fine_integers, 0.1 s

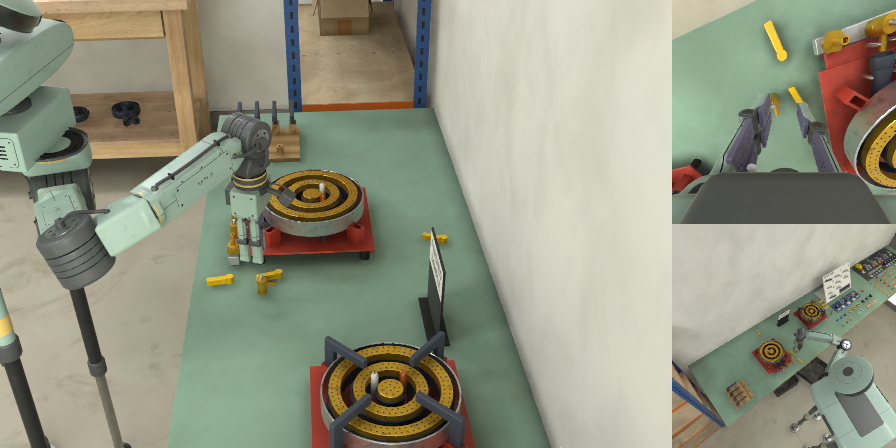R 611 2 96, 0 0 -100, 8 100 0, 34. Base. Camera 1027 -1223 1005, -17 81 -56, 98 19 -1
61141,206,9596,-1257,-31358,-54,3403,0,0,0

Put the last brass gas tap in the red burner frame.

62279,-1570,7796,-1372,-31443,-1,3403,5,14,2
